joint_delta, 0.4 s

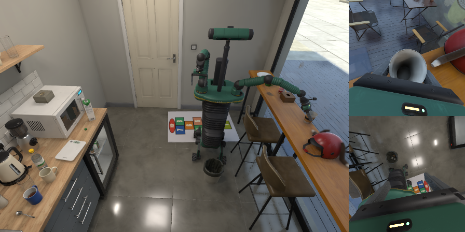R joints 5 -6 -4 84 0 101 -9, 378 -245 1306, 0 0 -100, 0 -100 0, 110. L joints 55 52 -16 58 26 32 -17, 420 851 1054, 32 55 -77, 87 -50 1, 82. Torso joints 660. Base. Camera 1956 -271 2176, -77 -10 -63, -13 99 0

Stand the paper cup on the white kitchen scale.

R501500499500500500498500 L480435479493477571515497 B500500500
